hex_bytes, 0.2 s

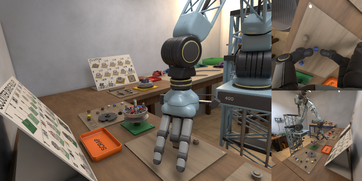R 119 300 452, 0 100 0, -50 0 -87, 19, tips 0 -22 158, 30 124 157, 0 20 160, -30 124 157. Base. Camera 321, -2 26 97, 100 9 0

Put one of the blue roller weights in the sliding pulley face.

80080282C7FF800808EBD80080C8008008008008007E2800800800800800800800
